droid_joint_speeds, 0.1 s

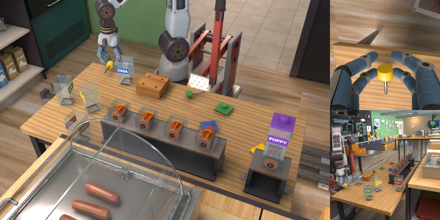R joints 40 -8 135 1 52 -146, 553 -197 44, 2 0 -100, -26 96 0, 23, tips 18 -20 147, 18 19 147, -18 22 147, -18 -21 147. Torso joints 165. Base. Camera 1538 699 865, -65 -40 -65, -52 86 -1

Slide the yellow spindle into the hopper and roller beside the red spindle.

[-0.02, -0.21, -0.31, -0.01, 0.52, 0.03, 0.82, 0.000, 0.000, 0.000, 0.000, 0.000, 0.000, 0.000, 0.000, 0.000, 0.000, 0.000, 0.000, 0.000, 0.000, 0.000, 0.00]
